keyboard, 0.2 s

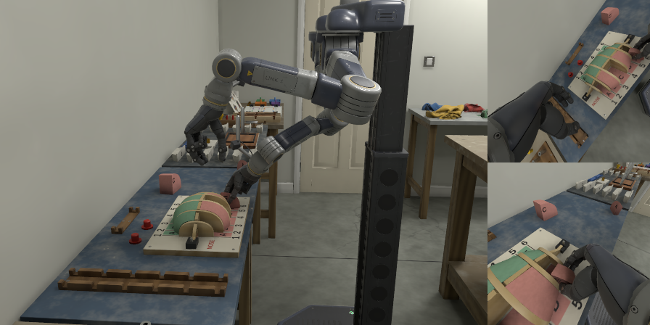R -54 521 1393, -48 85 -20, -19 11 97, 28, tips 14 23 124, 24 66 126, 6 67 125, -10 43 56, -22 42 51. L -82 293 1073, 23 97 -10, 88 -26 -41, 40, tips 15 -19 125, 24 -74 126, 6 -74 126, -10 -40 66, -21 -39 60. Base. Camera 553, 0 27 96, 100 1 0

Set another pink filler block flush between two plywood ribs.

R> r1 z3 thumb -1 -5 1 index 0 5 0 middle 0 4 0 L> x1
